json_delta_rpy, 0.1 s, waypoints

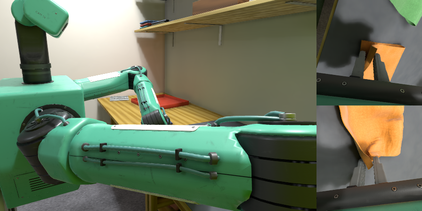R 532 -251 27, 49 11 -86, 84 21 50, 17. L 488 -41 23, 49 13 -86, 84 21 51, 17. Base. Camera 60 -707 443, 46 85 -25, 88 -47 0

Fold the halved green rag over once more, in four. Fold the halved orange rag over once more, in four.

{"right": {"position": {"x": -6.3, "y": -1.7, "z": 29.9}, "rotation": {"roll": 1.7, "pitch": 3.0, "yaw": -9.5}}, "left": {"position": {"x": -9.3, "y": 2.6, "z": 32.2}, "rotation": {"roll": -3.0, "pitch": 2.9, "yaw": 8.4}}, "base": {"forward": -0.3, "left": -0.3, "turn_left": 0.0}}
